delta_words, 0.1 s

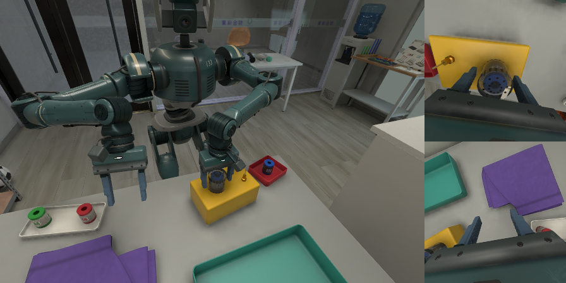R -190 408 306, 10 90 -43, -97 0 -22, 64. L 35 489 444, -1 100 0, -92 0 -39, 79. Base. Camera 615, 2 60 80, 100 -4 0

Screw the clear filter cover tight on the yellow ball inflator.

R right 0 L right 0 tipaway 0 open 6 B500500500
